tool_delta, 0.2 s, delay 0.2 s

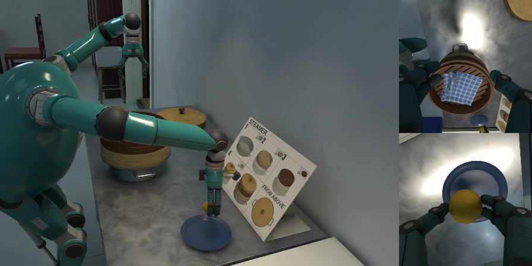R 77 664 876, 1 100 -1, 7 -1 -100, 47, tips 0 -33 145, 12 31 147, -12 31 147. L -274 404 1446, 0 100 0, 96 0 28, 79, tips 0 48 146, 12 -47 146, -12 -47 147. Base. Camera 764, 2 42 91, 100 -6 0

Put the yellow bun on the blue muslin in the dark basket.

R465447422501499500484t500506499i500496500m500496500 L500500500500500500501t500500500i500500501m500500500
